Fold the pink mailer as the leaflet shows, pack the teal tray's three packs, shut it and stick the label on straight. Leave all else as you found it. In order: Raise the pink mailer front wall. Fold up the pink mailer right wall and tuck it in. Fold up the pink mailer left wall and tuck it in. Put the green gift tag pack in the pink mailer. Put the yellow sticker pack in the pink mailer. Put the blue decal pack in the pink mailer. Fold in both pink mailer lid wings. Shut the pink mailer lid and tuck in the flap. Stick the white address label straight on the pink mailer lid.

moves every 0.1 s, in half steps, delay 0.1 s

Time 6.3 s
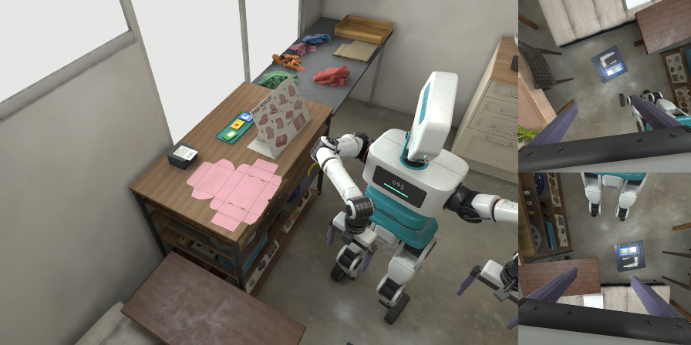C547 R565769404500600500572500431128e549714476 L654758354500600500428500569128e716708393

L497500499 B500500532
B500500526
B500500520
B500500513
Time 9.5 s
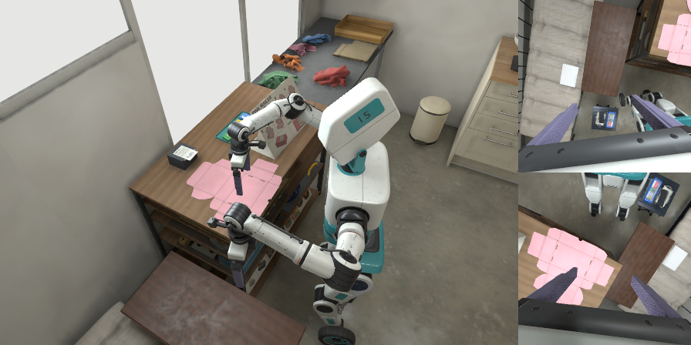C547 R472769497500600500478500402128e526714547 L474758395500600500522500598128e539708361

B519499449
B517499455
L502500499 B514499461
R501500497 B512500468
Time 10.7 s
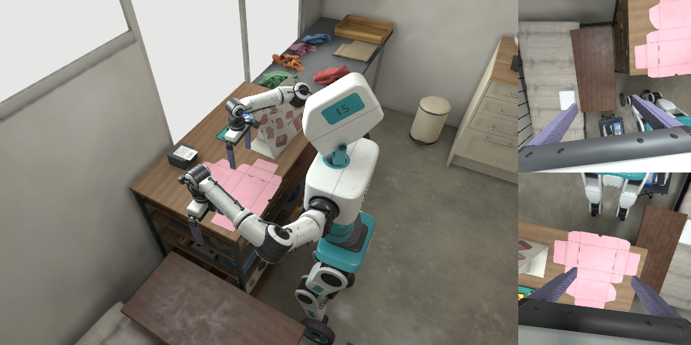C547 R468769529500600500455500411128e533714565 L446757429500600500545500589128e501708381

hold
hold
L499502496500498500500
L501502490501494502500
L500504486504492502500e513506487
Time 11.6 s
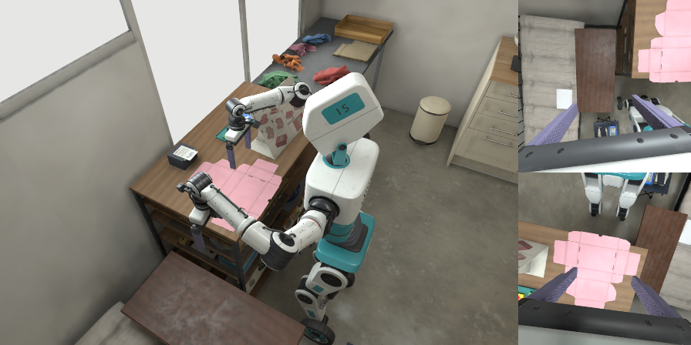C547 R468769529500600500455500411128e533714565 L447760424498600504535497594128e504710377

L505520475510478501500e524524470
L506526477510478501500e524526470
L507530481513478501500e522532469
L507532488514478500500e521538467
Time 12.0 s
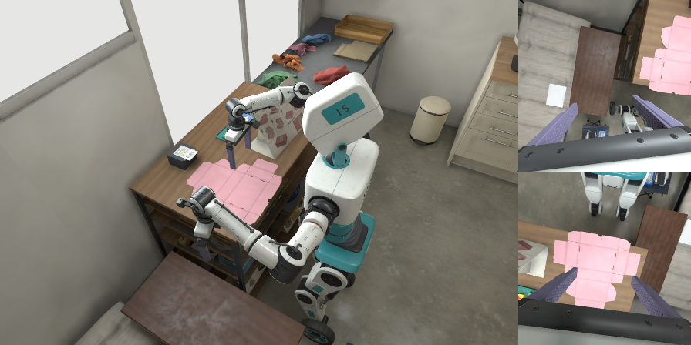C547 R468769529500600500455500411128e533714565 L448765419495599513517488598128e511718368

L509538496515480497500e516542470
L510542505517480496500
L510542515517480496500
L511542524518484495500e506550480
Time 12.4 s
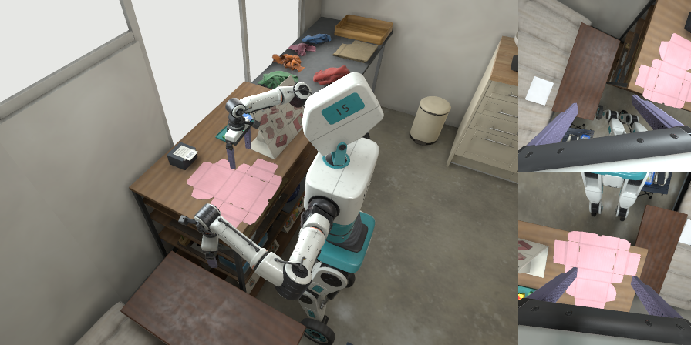C547 R468769529500600500455500411128e533714565 L450774420494597525501475597128e514728362

L512542537518486495500e498558482
L513538549518488495500e490558488
L516534557517492493500e487552492
L517530563517496493500e482548498
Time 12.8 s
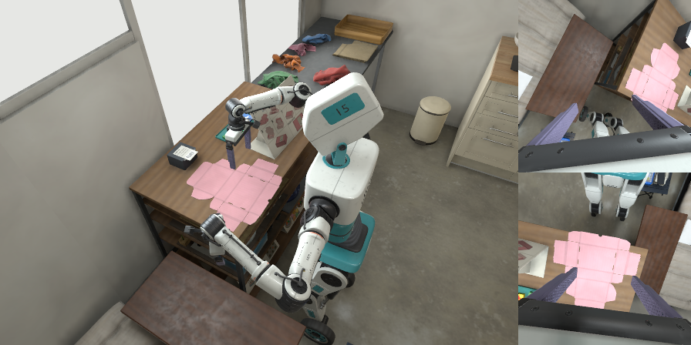C547 R468769529500600500455500411128e533714565 L453782428495593536492463593128e514737359

L520526571517498493500e477548501
L522522574514498493500e473538506
L524516573513500494500e471532507
L528512572511502495500e471528510
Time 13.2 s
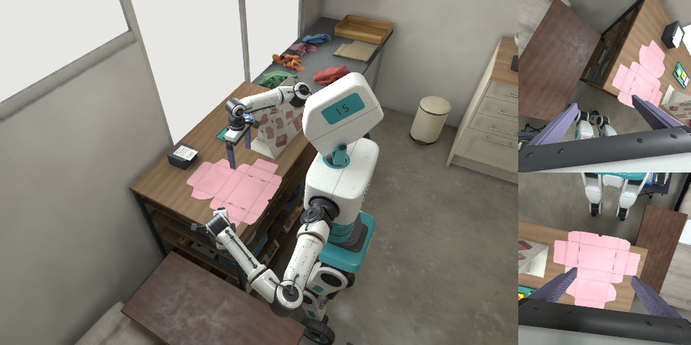C547 R468769529500600500455500411128e533714565 L457788444499588547487453588128e509747359

L529506570509504496500e469520511
L531504566508504495500e469516515
L532502560507504496500e472512516
L531502554506506498500e474508515
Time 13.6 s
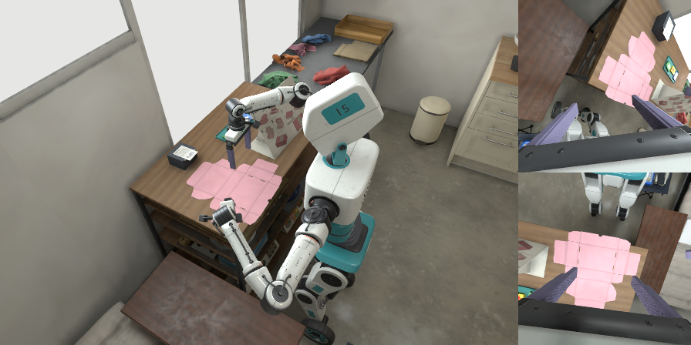C547 R468769529500600500455500411128e533714565 L464789459503585553488448585128e502752362

L528500546504506499500e475506516
Re503498501 L528500539502504499500e478498514
L525500534502504499500e484496513
L524500530e484494513
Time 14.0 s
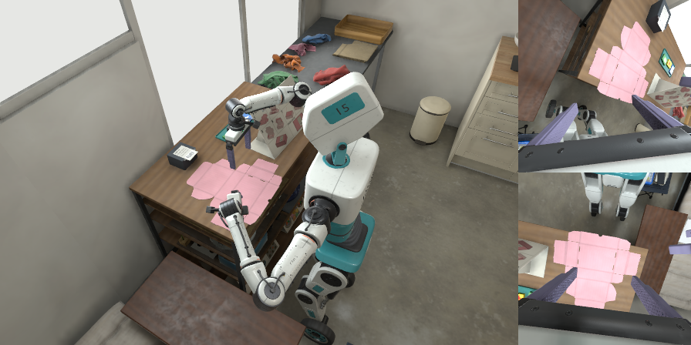C547 R468769529500600500455500411128e533714565 L470789468505584554491446584128e496753365

L519502521e487494509
Re501498502 L514500515500502500500e490494507
L509500511e494498506
L506500506e498500504
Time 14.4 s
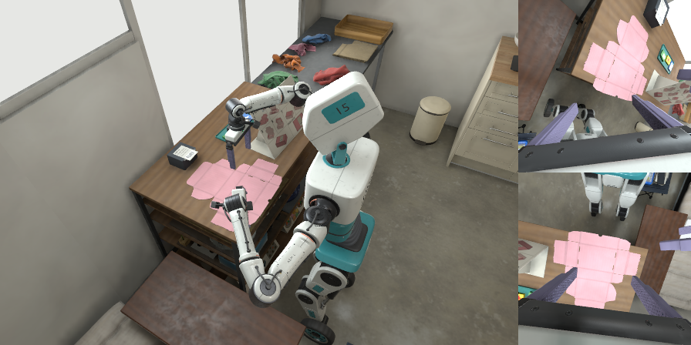C547 R468769529500600500455500411128e533714565 L474790473507584554492446584128e493752368

Le503498501
hold
hold
R498504501499504498488 L501504504501500497490
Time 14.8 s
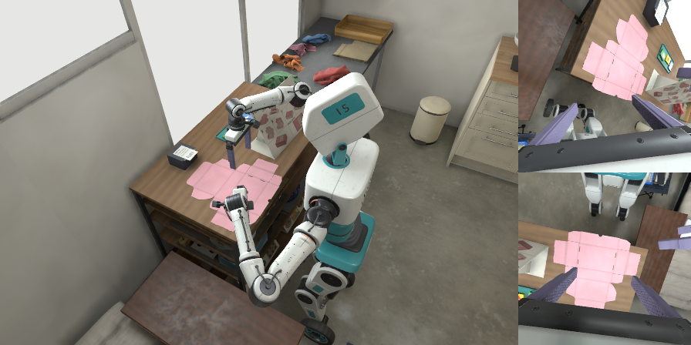C547 R468769529500600500455500411128e533714565 L475790473507584554492446584128e493752368

R497528507491522497500 L505526526506496494500
R493552514482544495476 L510552548512492492480
R491564520477552494500 L515564559513490491500
R490564518477554494465 L516564561513490491481
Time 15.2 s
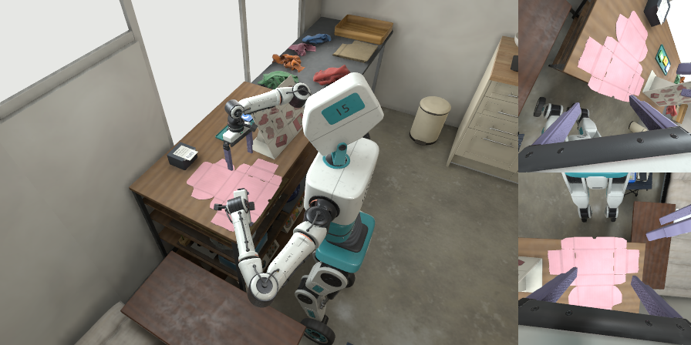C547 R467779532502599488432493427114e533720572 L477799482509579560485441579108e491754370

R489562517477554494500 L517562558513488491500
R489560517478552493488 L520562556513488491490
R489560517478552493500 L524562556513490491500
R488560518477554494488 L529560555513490491489
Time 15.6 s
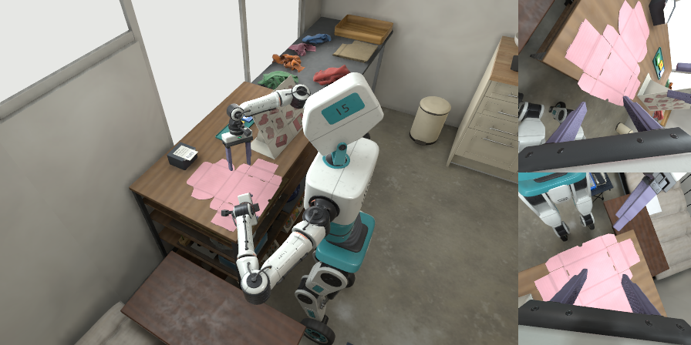C547 R465792535499596471408488462081e535729582 L481813495509572569474435572087e485759375

R486562519477554494500 L534560552513488491500
R486560519477552494488 L537560550513488491487
R486560519477552494500e525534539 L540558550515486490500
R486560519478552493489 L541552548516484492483
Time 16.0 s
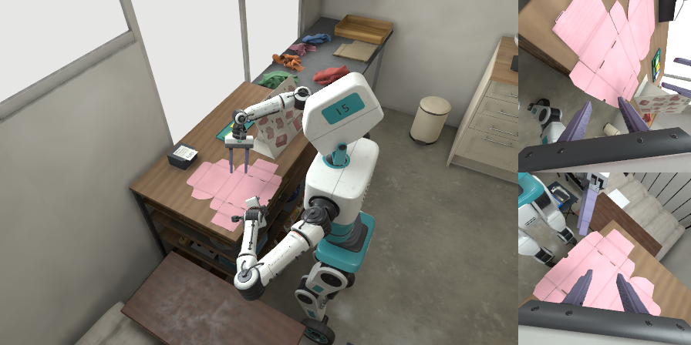C547 R462806539489589457401490504057e540737591 L489827507507564576463430562063e480768382

R488556518481548493500 L538536540520480494500
R488554518482544495500 L532520531521476496500
R488562515483538497494 L528510525521472496484
R492580513488530496500 L524502518522470497500
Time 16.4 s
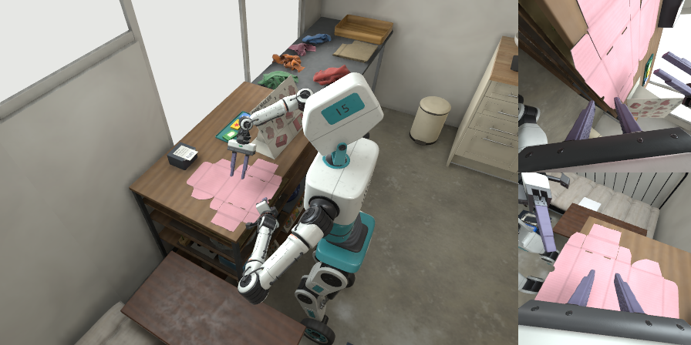C547 R459817543478584451406496535040e544743596 L496832514498553585452425546036e483781384

R495574508493520497500 L517498511519476500500
R498544504496510501500 L508498505512486500500
R499518503 L501500502504492499500
hold
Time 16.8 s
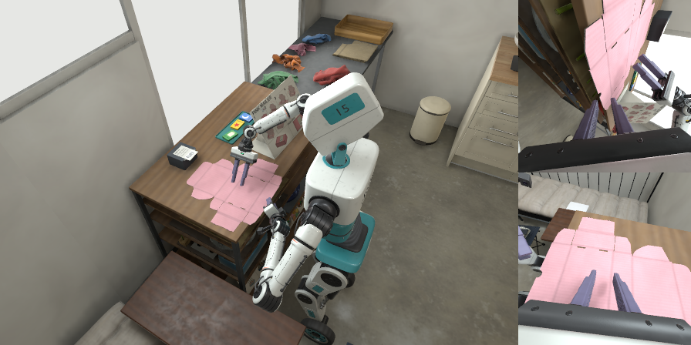C547 R458830544473582449412500547040e545751598 L500832516486543589446421530030e495796382

hold
hold
R499528498
R501556497
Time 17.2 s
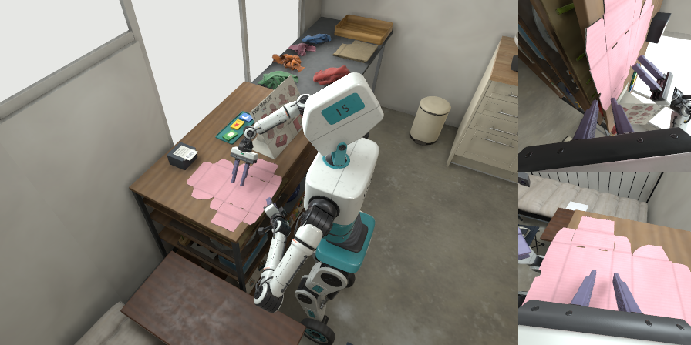C547 R458832544473582449412500547040e545753598 L500832516485543589445421529030e496797382

R501554497
R500536500e494514494
R500518500
L500502500
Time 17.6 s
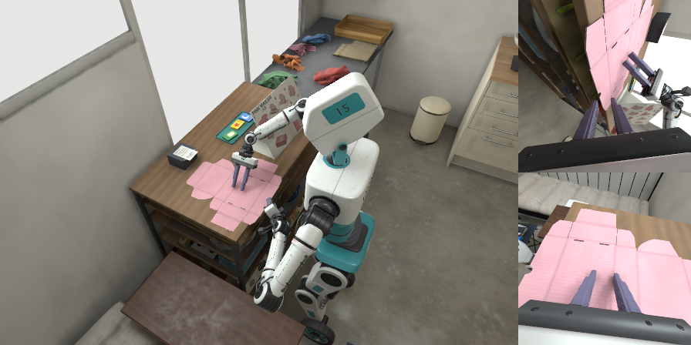C547 R458839544472581449412499547040e544757597 L500832516485543589446421529030e496797382

hold
hold
R502518499 L492526503e513514498
L483548507e526528500
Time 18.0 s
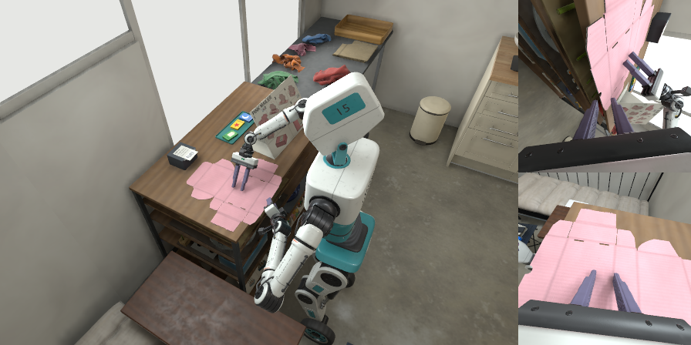C547 R458839544472581449412500547040e544757597 L500833516485543589446421529030e496797382

L468542514e517526508
L457520521e501518516
L464488519e492506513
L479462511499500498505e486494507
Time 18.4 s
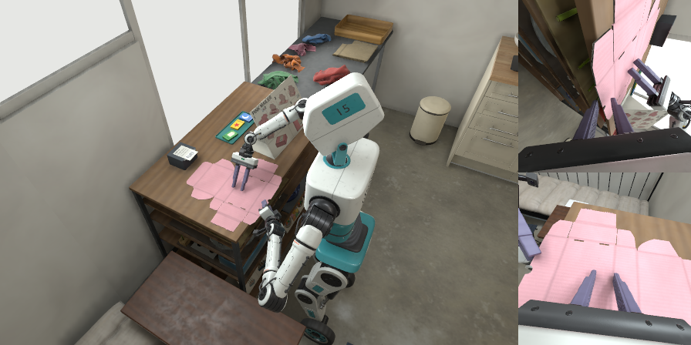C547 R458839544472581449412500547040e544757597 L492838519485543589445421529030e498802385

L482452509497500495500e472484509
L479454511493500490505
L472462516486500475500
L468472516478500459500
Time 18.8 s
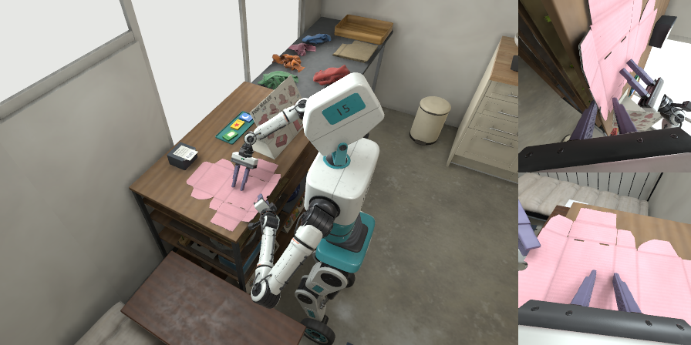C547 R458839544472581449412500547040e544757597 L490831521489549587440427533037e493799387

R504520499 L464482519474500450500
L466490517472498446500
L464496519468498444500
L463500520466500441500
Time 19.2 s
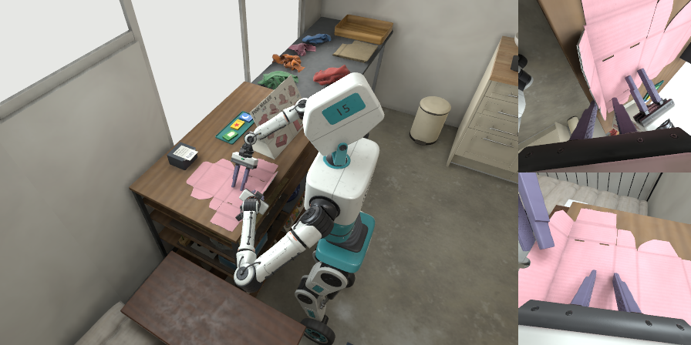C547 R457839544472581449412499547040e544757597 L484827524511566575418464544037e478789397

L459500522475500452500
R504520499502500496500 L456504524484498468500
L455514522490498485500
L455522522
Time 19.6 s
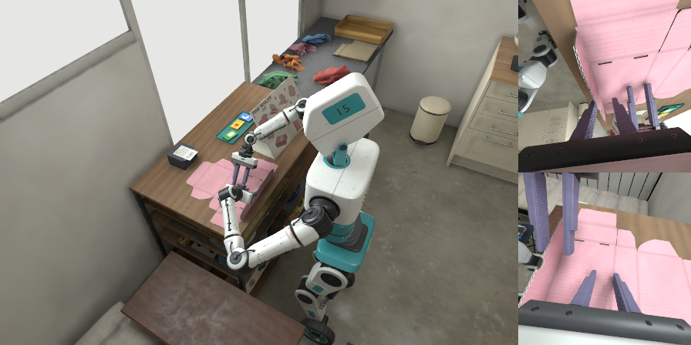C547 R457839544472581449412500548040e544757597 L475827529535570563412500548037e471787415

L463526517
L479520509
L501506497
L518492488498498501490
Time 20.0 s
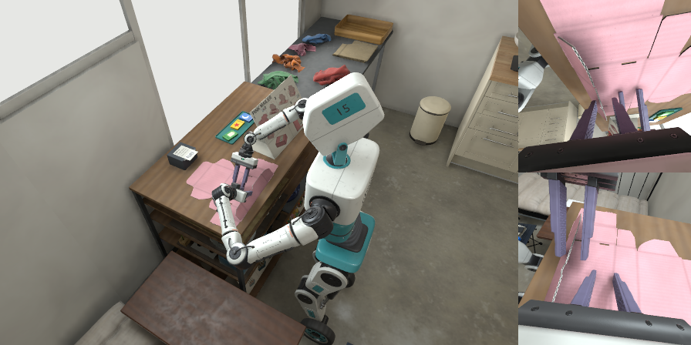C547 R457839544472581449412500548040e544757597 L471829531534570563412500548036e470787417

L531494482499500503500
L535504480502500503480
L535512480502498503500
L533516481501498504500e508498468
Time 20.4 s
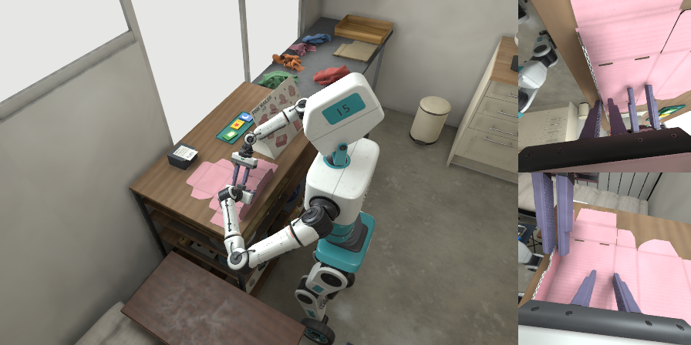C547 R457839544472581449412500548040e544757597 L478828527533570564412498548016e471787412

L522514486
L510508493500502500484
hold
hold
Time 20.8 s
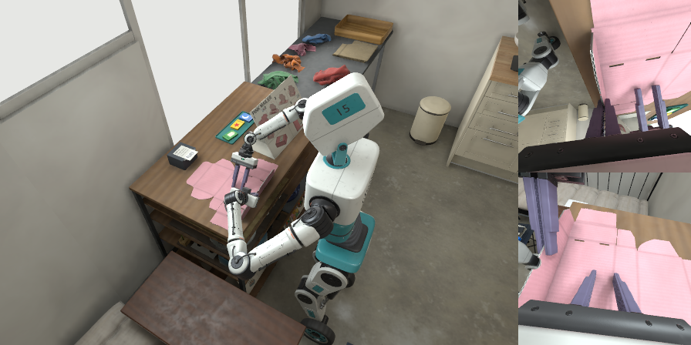C547 R458839544472581449412500548040e544757597 L481830525531570564412495547003e473787408

hold
R506516501
R512480514
R520434530501500497500 L504504495
R518412531495514489500 L504502476
